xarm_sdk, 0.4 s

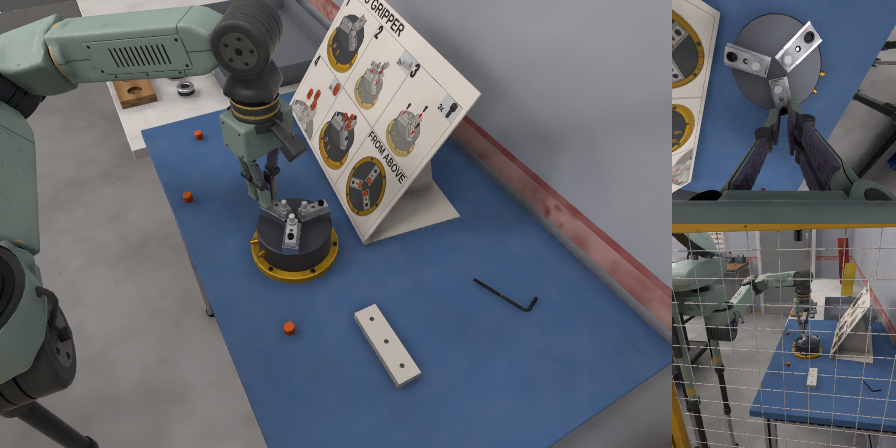R 574 151 104, 0 0 -100, -95 -30 0, 9. Camera 419 -334 601, 33 57 -75, 88 -47 4
arm.set_servo_cartesian([574.2, 150.7, 103.8, 180.0, 0.1, -72.5])
arm.set_gripper_position(64)

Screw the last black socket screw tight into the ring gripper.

arm.set_servo_cartesian([579.9, 148.2, 103.8, 180.0, 0.2, -128.7])
arm.set_gripper_position(45)
